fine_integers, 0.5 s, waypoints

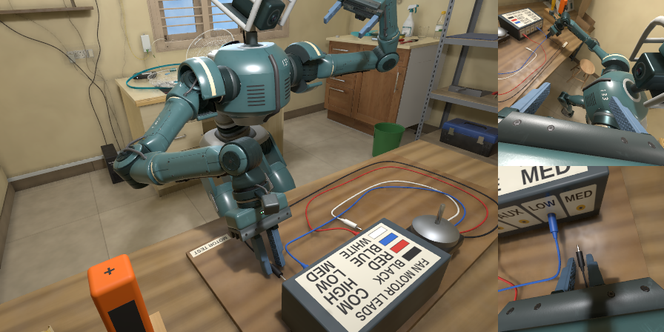R 560 -352 31, 42 -1 -91, 0 -100 0, 21. L 243 183 384, -1 -83 -56, -93 -20 31, 110. Base. Camera 867 -602 460, -72 49 -49, 58 81 -4
56012,-35157,3135,30630,-57,6783,2097,24308,18273,38418,18499,-12672,6687,11000,0,0,0

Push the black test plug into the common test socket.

56142,-35107,2834,30618,-50,6819,0,24300,18276,38418,18497,-12672,6687,11000,-6,-4,-3
